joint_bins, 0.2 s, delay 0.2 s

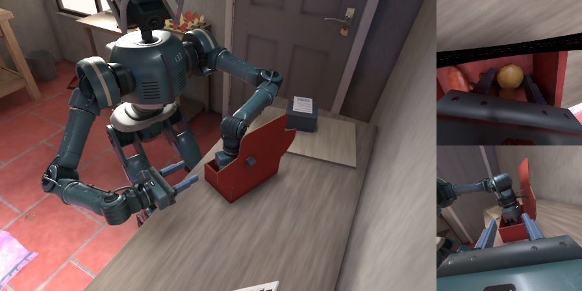R joints 32 43 -20 93 -47 73 -69, 472 -158 156, 2 100 -2, 100 -2 -1, 55. L joints 83 17 -87 88 -103 85 -129, 494 8 17, 14 -6 -99, -35 -94 0, 60. Torso joints 281. Base. Camera 947 -454 742, -57 49 -66, 64 77 2

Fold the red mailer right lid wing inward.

141 120 122 112 125 133 126 127 138 129 135 130 137 137 128 140 128 128 128 128
